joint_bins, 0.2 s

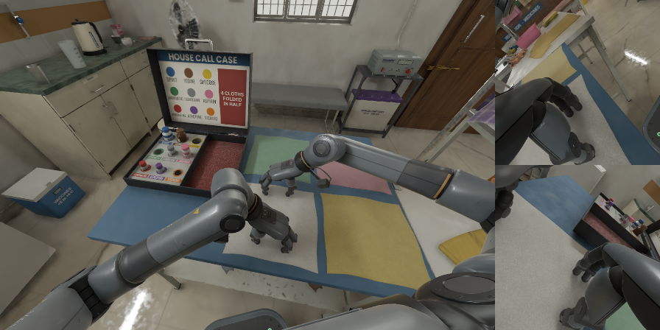R joints 25 76 -38 106 -77 52 133, 469 -187 17, -1 1 -100, 38 92 0, 56, tips 17 11 123, 27 83 125, 6 83 124, -13 40 67. L joints 33 21 -55 126 63 -84 -25, 307 -117 18, -1 -1 -100, 39 92 -2, 56, tips 17 -11 124, 27 -83 124, 6 -83 124, -13 -40 66. Torso joints 566. Base. Head -11 46. Camera 129 -16 522, 68 -14 -72, -20 -98 0

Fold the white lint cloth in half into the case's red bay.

129 127 127 127 127 128 128 149 128 128 128 128 128 128 128 128 128 128 128 128 128 127 127 127 127 129 127 148 128 128 128 128 128 128 128 128 128 128 128 128 128 128 128 128 128 128
